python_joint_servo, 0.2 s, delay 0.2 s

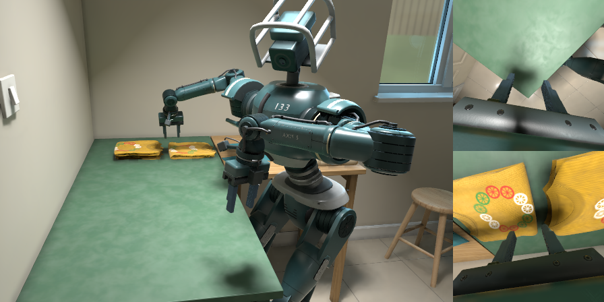R joints 77 125 -94 101 73 -77 -87, 107 -701 92, -18 -32 -93, 92 -39 -5, 50. L joints 109 57 -100 132 97 -81 -13, 349 179 173, 9 -8 -99, -99 -5 -9, 54. Torso joints 318. Base. Camera 876 868 616, -54 -78 -33, -83 56 3
right.servo_j([1.343, 2.182, -1.646, 1.760, 1.271, -1.342, -1.523])
right.gripper.move(0.050)
left.servo_j([1.897, 0.995, -1.748, 2.302, 1.700, -1.421, -0.235])
left.gripper.move(0.054)
torso.move(0.318)
base.move(0.000, 0.000, 0.000)

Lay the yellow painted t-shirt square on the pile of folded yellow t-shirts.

right.servo_j([1.333, 2.107, -1.717, 1.699, 1.274, -1.299, -1.501])
right.gripper.move(0.039)
